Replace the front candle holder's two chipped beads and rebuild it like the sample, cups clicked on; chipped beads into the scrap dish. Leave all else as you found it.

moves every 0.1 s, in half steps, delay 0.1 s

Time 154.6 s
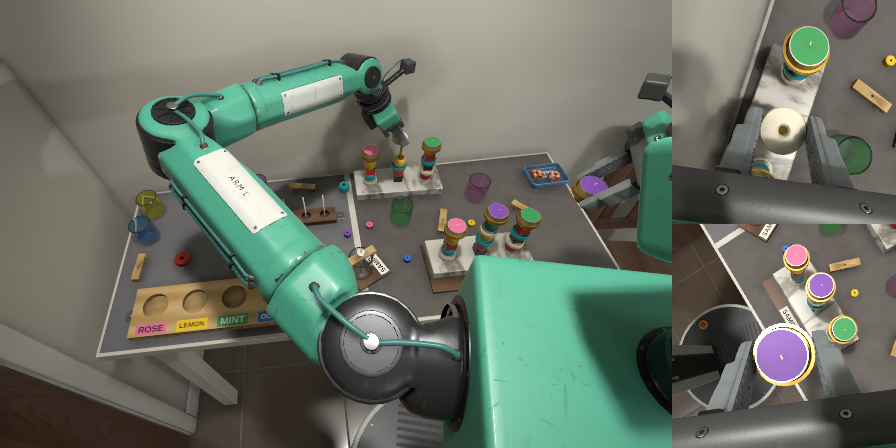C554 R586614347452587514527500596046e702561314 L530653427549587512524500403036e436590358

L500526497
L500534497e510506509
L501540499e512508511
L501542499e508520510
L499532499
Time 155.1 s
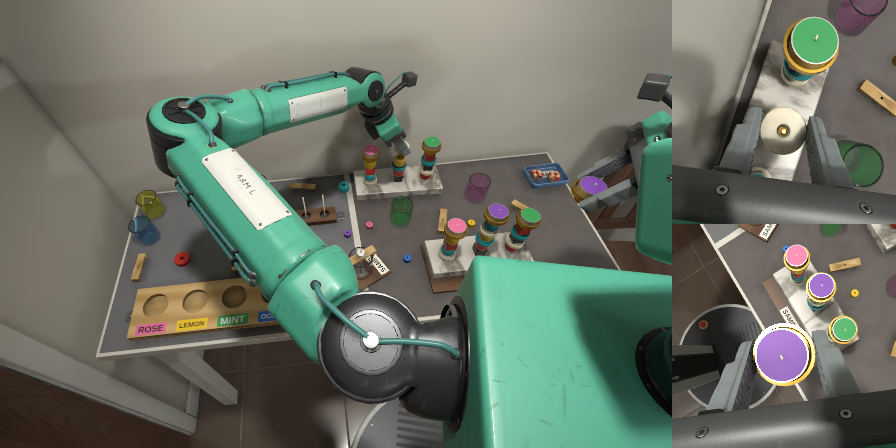C554 R586614346452587514527500596046e702561314 L531661427549586512524500403036e437592360

L499518499
L500508497
L500500497500500500513
hold
hold
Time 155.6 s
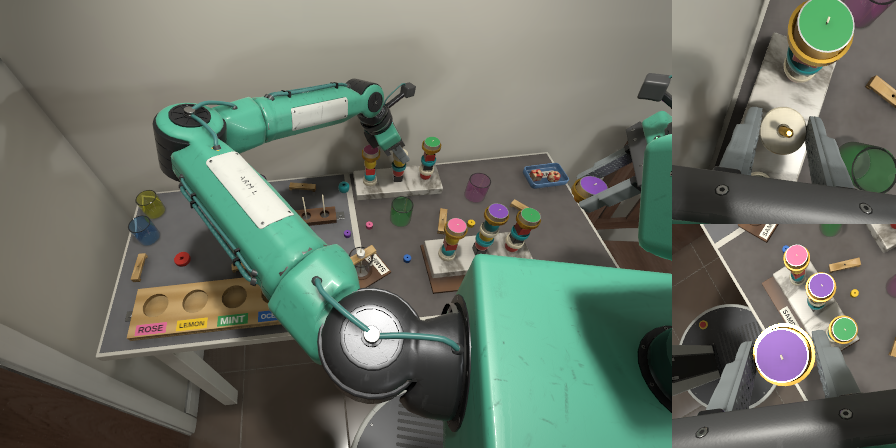C554 R586614347452587514527500596046e702561314 L531667427549586512525500403040e437595360

hold
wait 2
L500480497
L494460497
L477440495
L457434493500500500497
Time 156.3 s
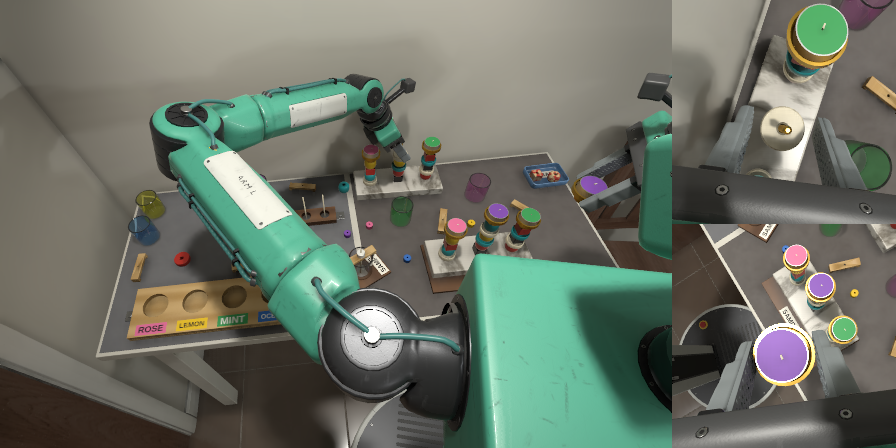C554 R586614347452586514527500596046e702561314 L530663427549586512525500403049e436593359

L428446493e461488462
L403472490e454500453
L395496491e454510450
L398520490
L416548491
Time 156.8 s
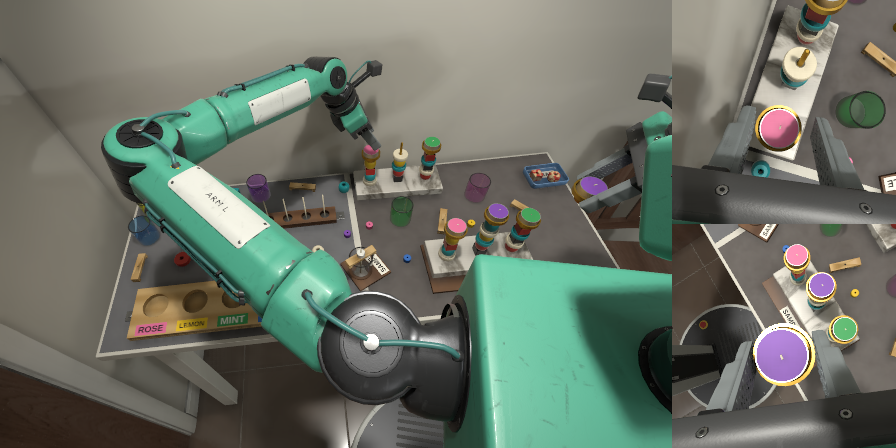C554 R586614346452586514527500596046e702561314 L509653425549586512525500403046e424592347

L439576493
L466592496
L487598496e508528512
L499586499e515520522
L501566499
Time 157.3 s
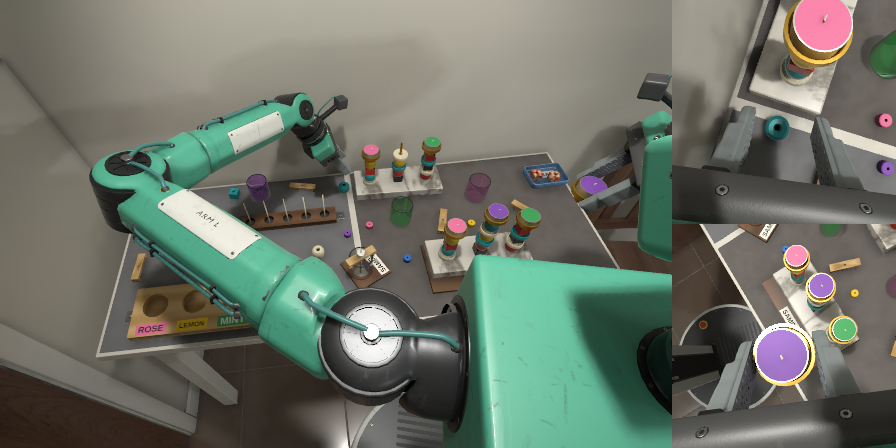C554 R586614347452587514527500596046e702561314 L494674424549586512524500403046e420600342

L501544496
L501524496501500501500
L503510497
hold
hold
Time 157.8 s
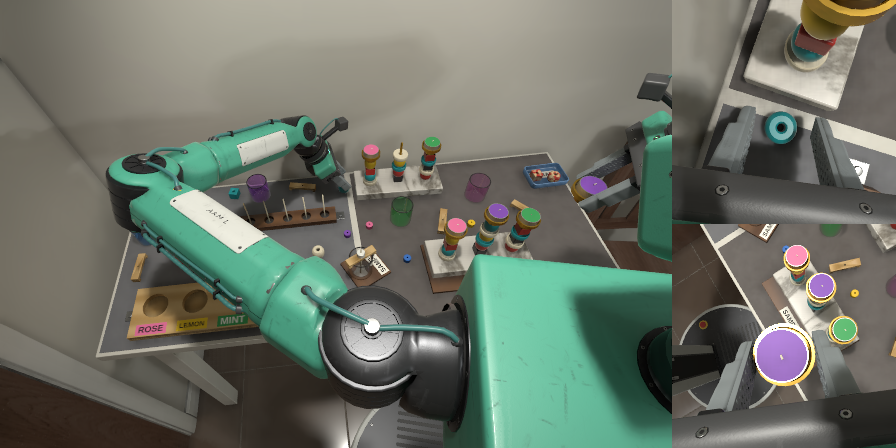C554 R586614346452587514527500596046e702561314 L494686424548587512524500403046e422603344

hold
L501506499
L500516497
L500524497
L499528499
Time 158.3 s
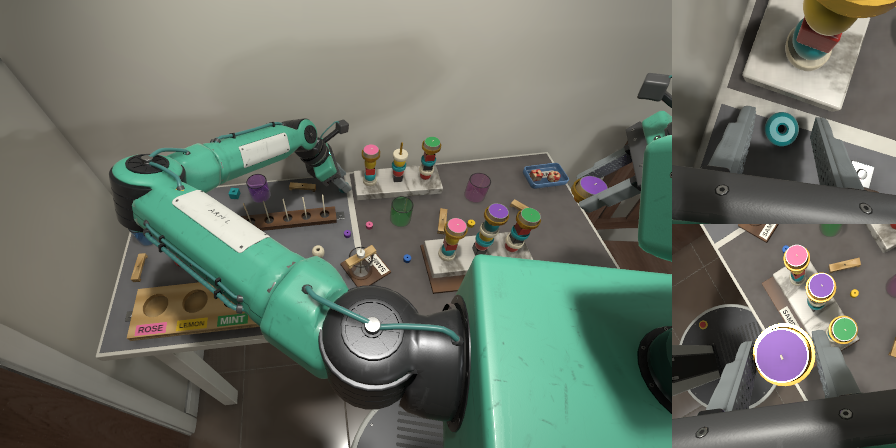C554 R586614347452587514527500596046e702561314 L495688424548587513524500403046e422604344

L500522500
L501514499
L501506496
hold
hold
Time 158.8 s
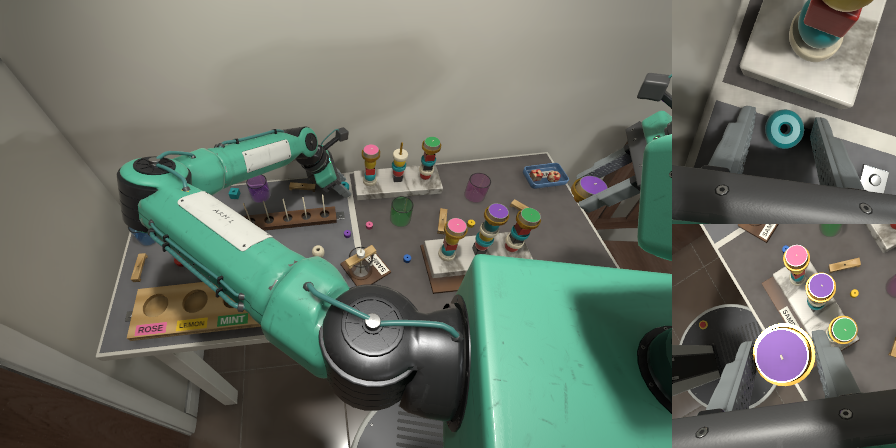C554 R586614347452587514527500596046e702561314 L494693424548587513525500403046e423607345

L501498499500500500470
hold
hold
hold
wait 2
L503478497
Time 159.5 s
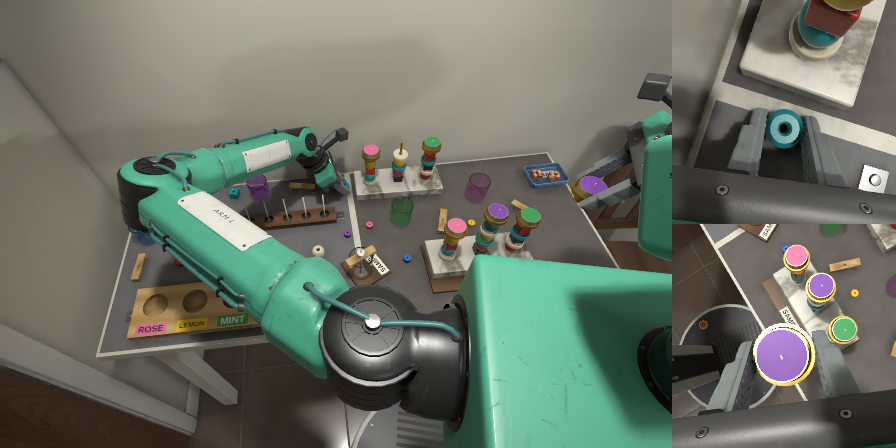C554 R586614347452587514527500596046e702561314 L494694424548587512525500403028e423607345

L504456498
L508428500e496472496
L514404499e497464494
L520392499e497464494
L521392498e498468496
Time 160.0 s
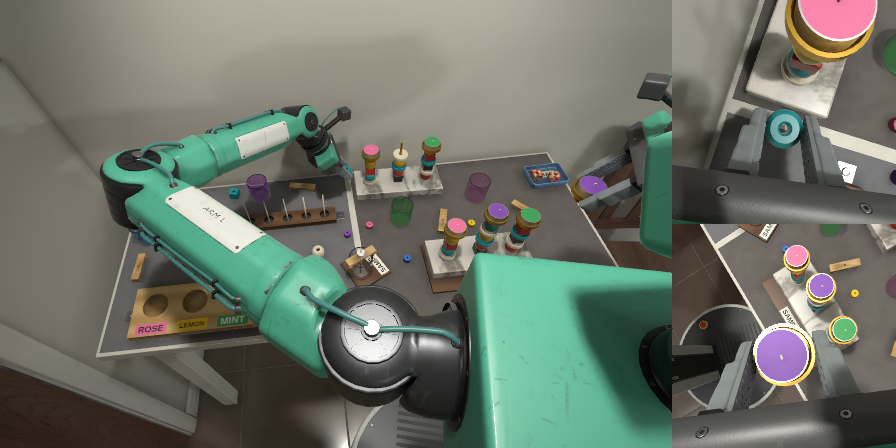C554 R586614346452587514527500596046e702560314 L497676424548587513525501403028e421601343

L521388498e501466499
L521392498
L531402499
L545418501
L565458503
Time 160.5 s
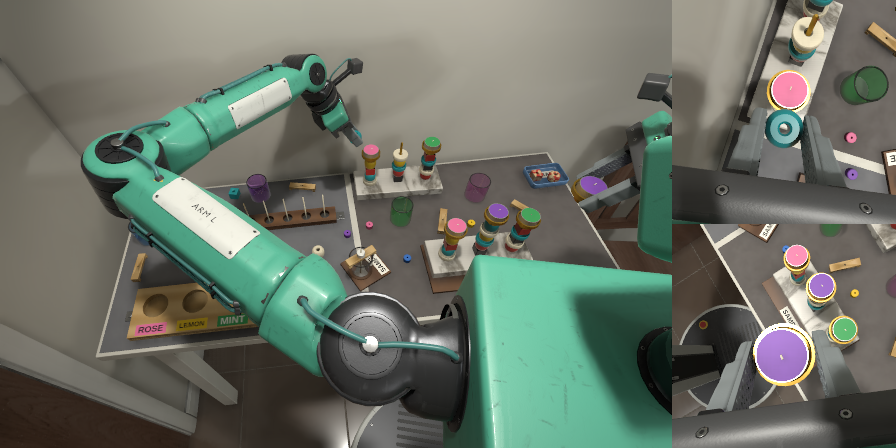C554 R586614346452587514527500596046e702561314 L503648424548587513525500403028e421592342

L579496502
L575522501e539492544
L561528499
L541522497
L524514498
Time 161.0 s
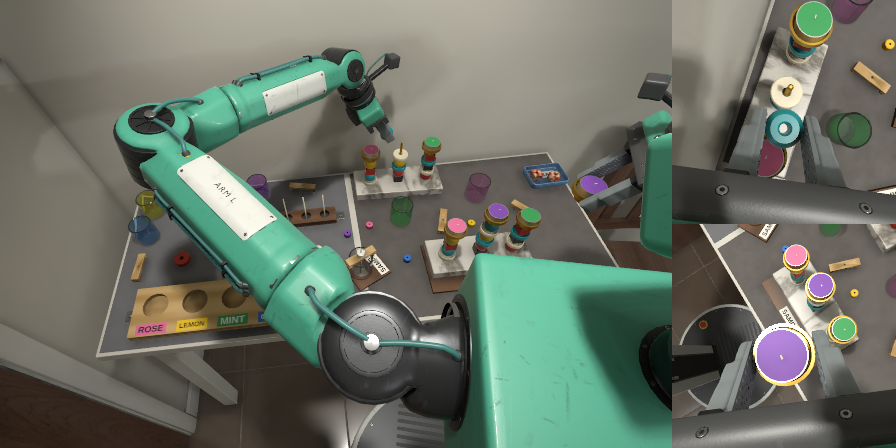C554 R586614347452587514527500596046e702561314 L522650425548587512524500403028e430589352

L510504498
hold
hold
L516500501
L530502506
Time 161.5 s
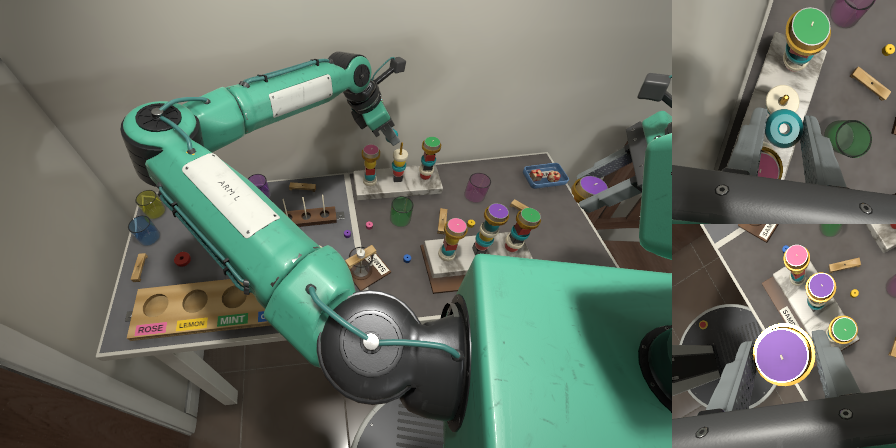C554 R586614346452587514527500596046e702561314 L524651425548587512525500403028e431589354

L533508506
L527514503
L516518501
L504522498
L500532497e509506508
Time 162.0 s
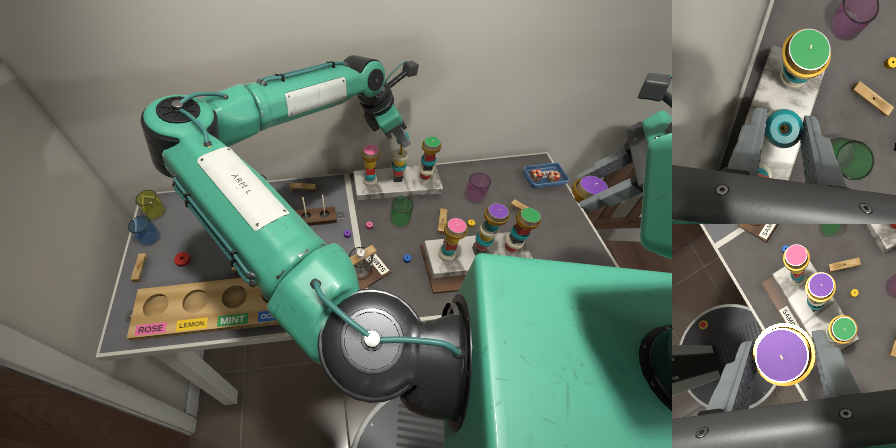C554 R586614347452586514527500596046e702561314 L531655427548587512524500403028e436590359

L500540497e510510509
L501532499
L500522497
L500510497
L500502497500500500513
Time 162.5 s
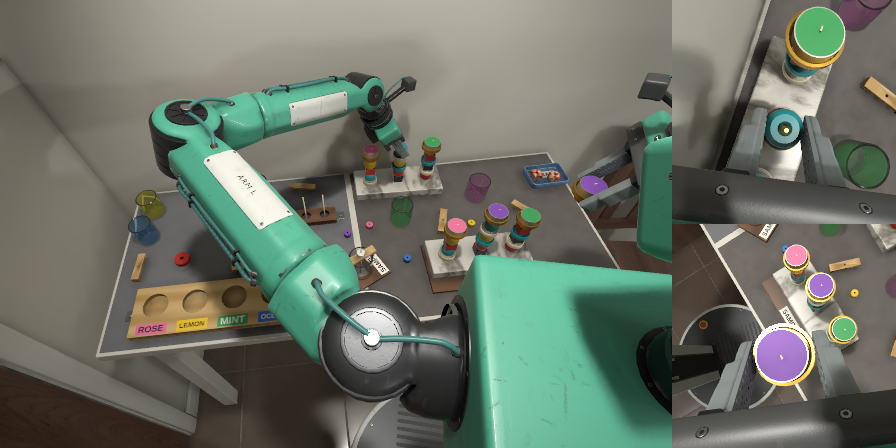C554 R586614347452587514527500596046e702561314 L531664427548587512524500403028e437593360

hold
hold
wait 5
L499498499
hold
hold
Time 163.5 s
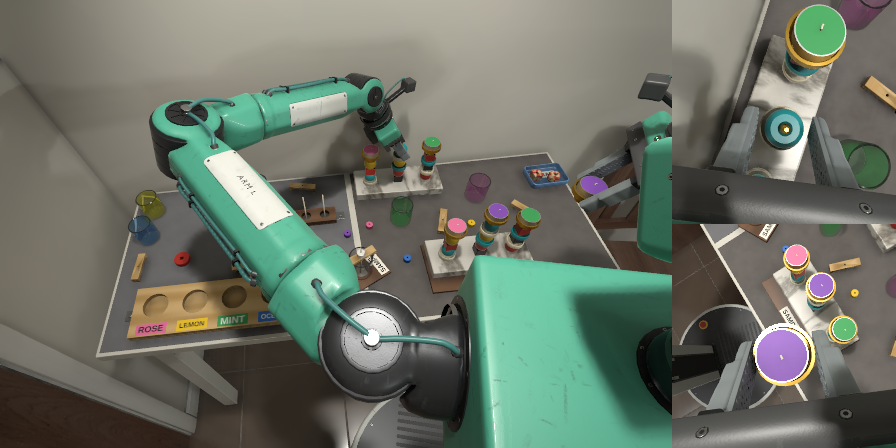C554 R586614347452586514527500596046e702561314 L531664427548587512524500403041e437593360

hold
R492504512 L500482497
R481514529 L498464496
R466526553 L490446491
R454534571 L479432484
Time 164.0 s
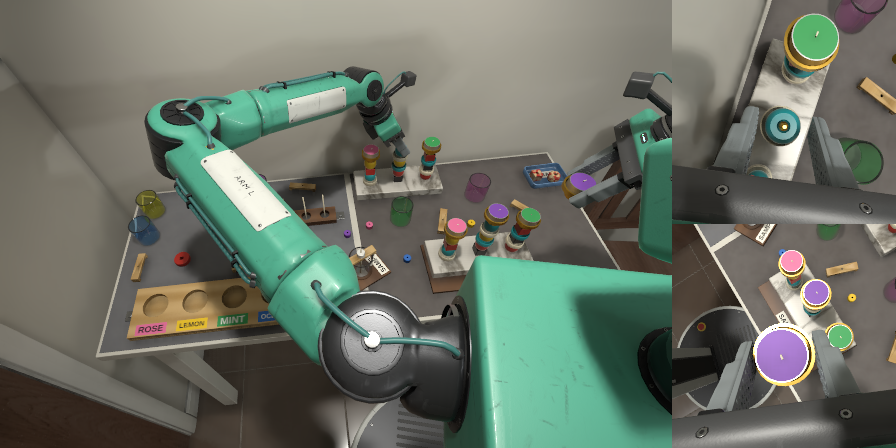C554 R583616351452587514527500596046e700561317 L530659426548587512524500403041e436592359

R448538580e441506573 L462430471
R447538582 L446438459
R446538583 L437450450
R447538584 L440464450
R449540583 L453490462
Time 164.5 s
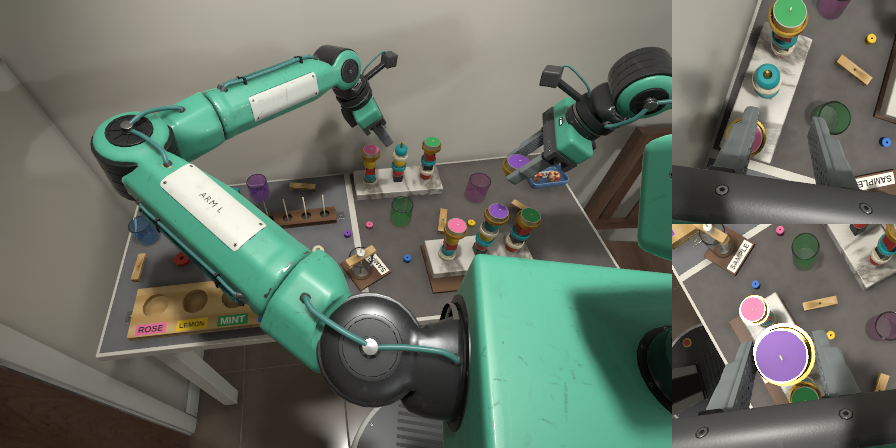C554 R568627374452587513527500596046e684564337 L517643417548587513525501403041e425588347

R450540584 L469512474
R450540584e432532554 L487520485
R449540586e430534550 L495516493
R447538584 L501508496
R450536582
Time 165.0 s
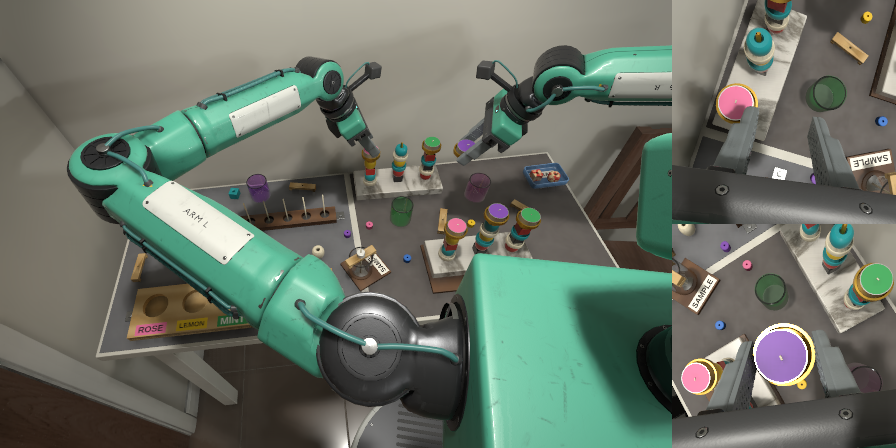C554 R553639398452587513527501596046e666573352 L510646412548587512524500403041e419591339

R451536580
R452534576
R458530567
R467522554
R479514535
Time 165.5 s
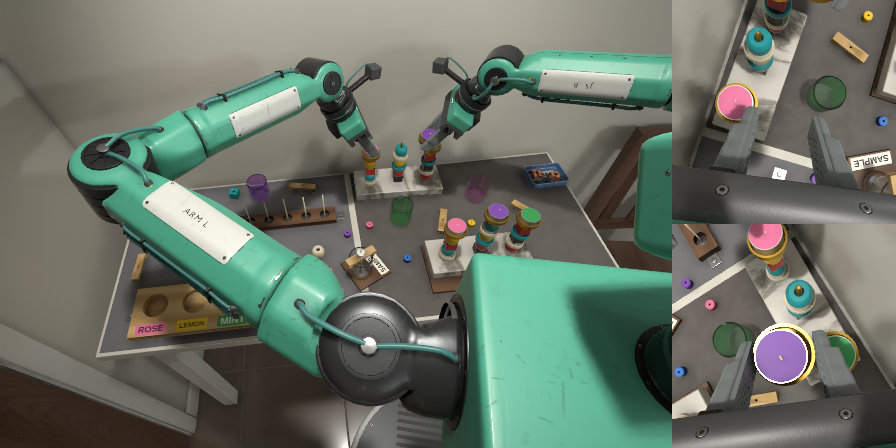C554 R540649419452587513527500596046e646585362 L510646412548587512524500403041e419591339

R490506520
R498502509
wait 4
R503496497
hold
R503496497
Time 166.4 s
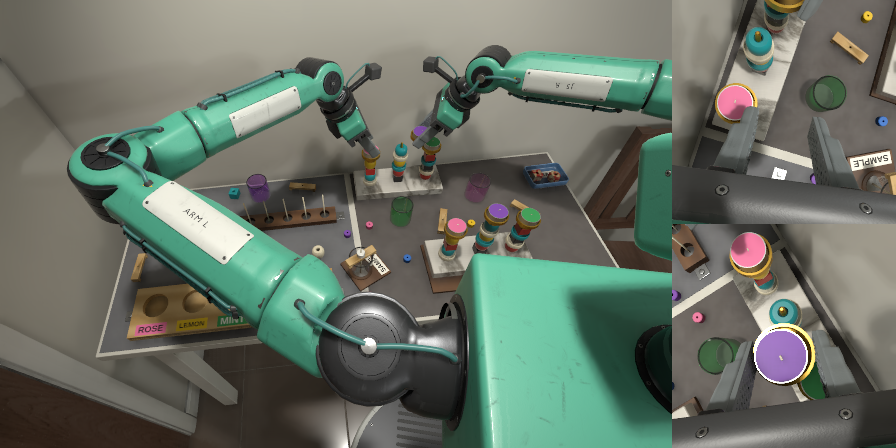C554 R537651423452586514527500596046e641589363 L511646412548587512524500403041e419591339

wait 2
R492498500
R478498504
R465500509
R458502510
R468506509
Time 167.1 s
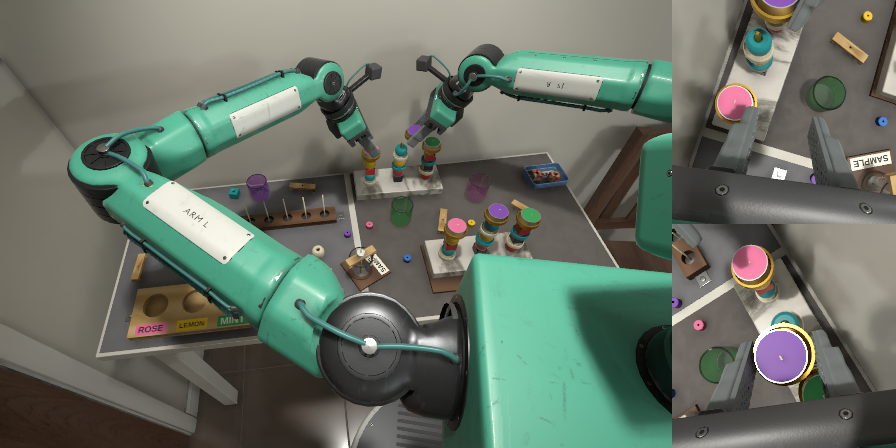C554 R533651425452587514527500596046e636590364 L511646412548587512524500403041e419591339

R483508504
R494512500
R501514499
R503516497
R500516497
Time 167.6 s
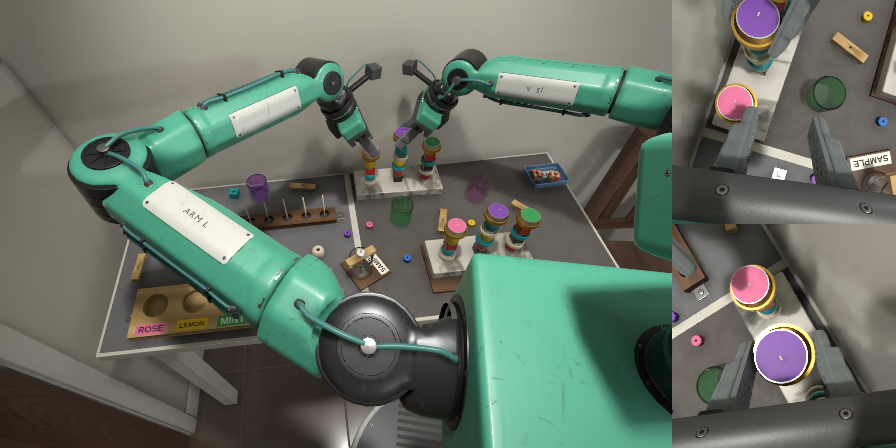C554 R528654426452586514527500596046e630593365 L511646412548587512524500403041e419591339

R500522497
R501526499
R501532499
R500536500
hold
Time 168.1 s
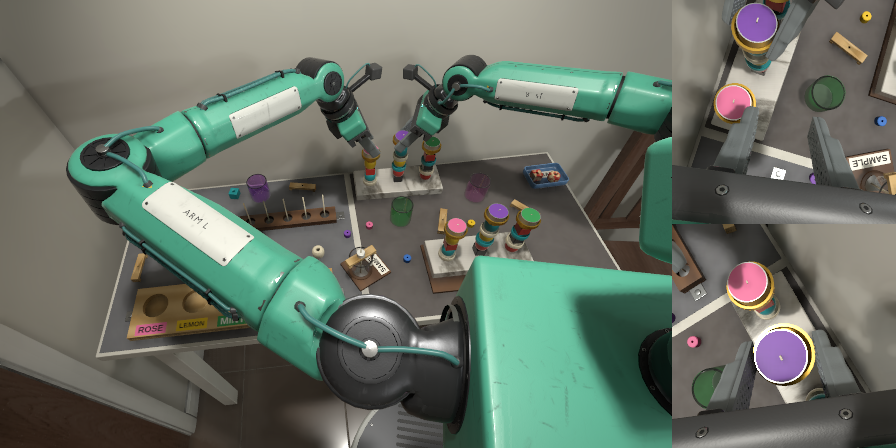C554 R527657426451586515528499596046e630595365 L511646411548587512524500403041e419591339

hold
R501518499
R501508499
R503500497 L500498500
R503492497
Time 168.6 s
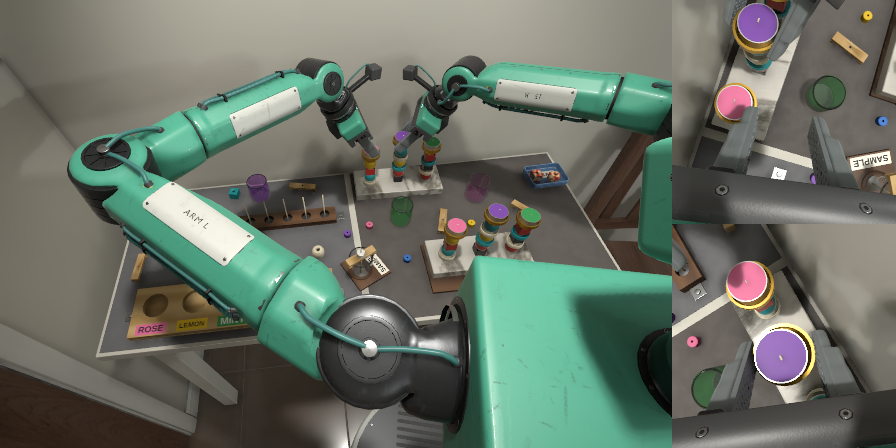C554 R527657426451586514527500596046e630595365 L511646412548587512524500403041e419591339

hold
hold
R503492497500500500515
hold
hold
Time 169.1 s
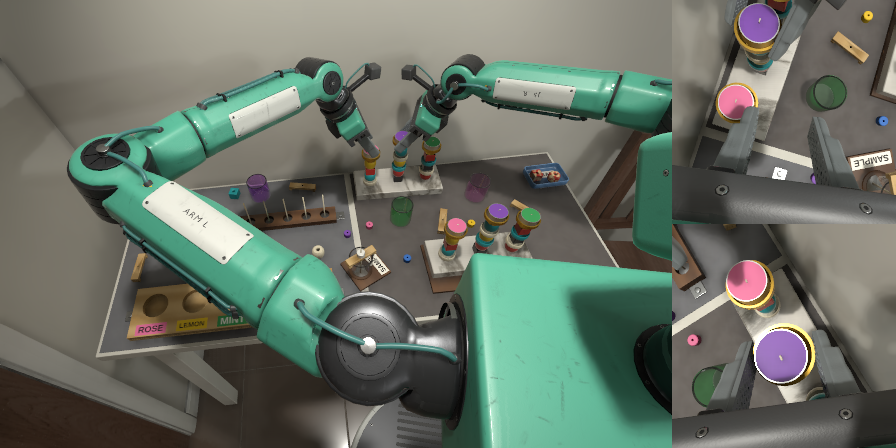C554 R527657426452587513527500596054e630594365 L510646412548587512524500403041e419591339

R501498496
hold
hold
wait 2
R504480496e494488500
R510460495
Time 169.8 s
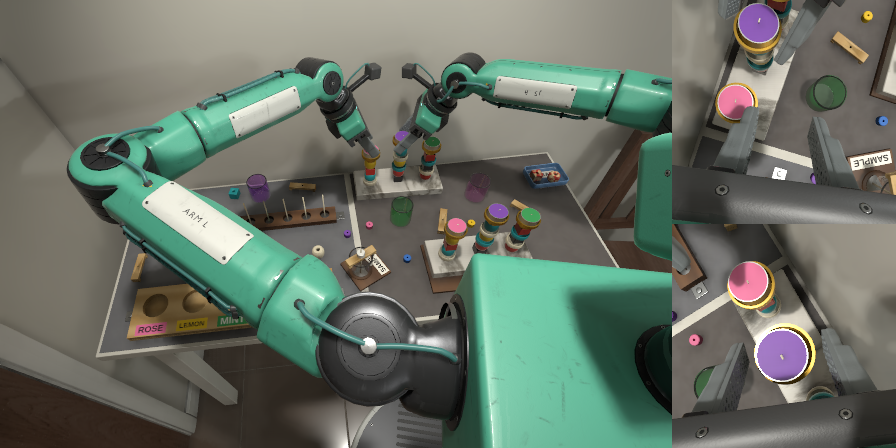C554 R528656426452587514527500596061e630594365 L510646412548587512524500403041e419591339

R528440490
R547430484
R557436482
R553456481
R538472486
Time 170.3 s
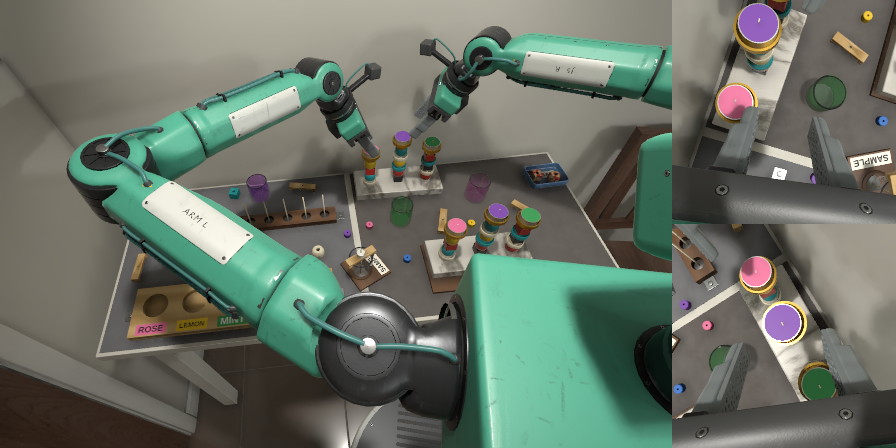C554 R536641424452587514528500596061e640584363 L510646412548587512524500403041e419591339

R524482492
hold
R504496496
hold
hold
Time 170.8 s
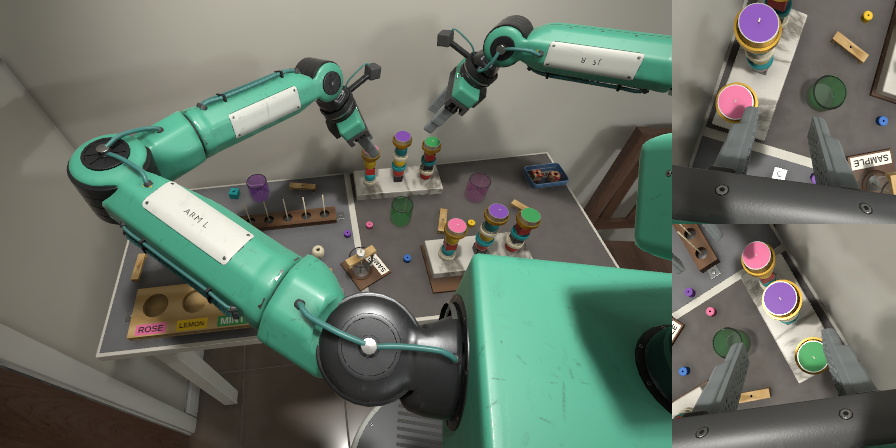C554 R542637422452587514527500596061e645582361 L510646412548587512524500403041e419591339

hold
hold
hold
hold
hold
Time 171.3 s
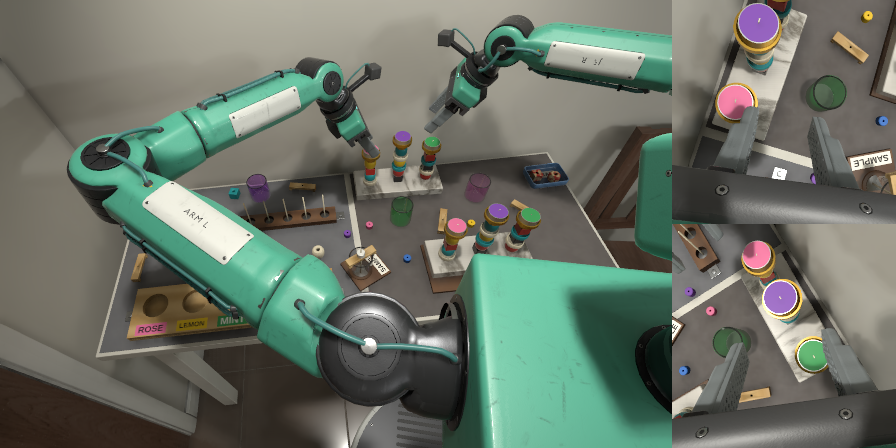C554 R542637422452587513527500596061e645582361 L510646412548587512524500403041e419591339

hold
hold
hold
hold
hold
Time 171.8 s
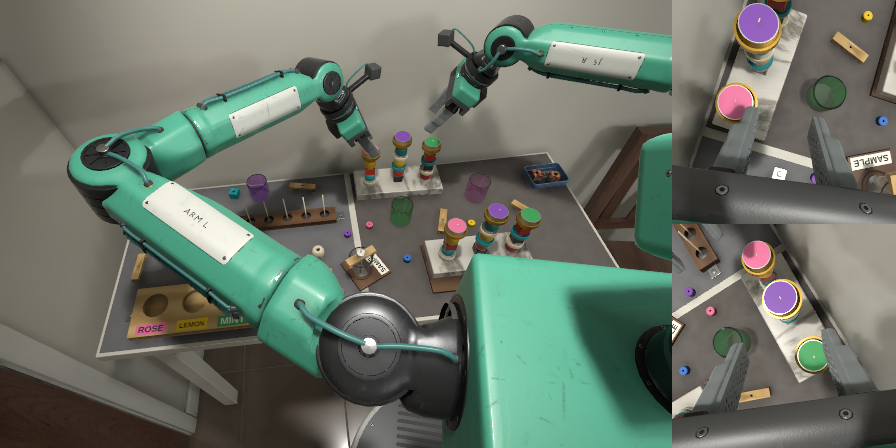C554 R542637422452587513527500596061e645582361 L510646412548587512524500403041e419591339

done
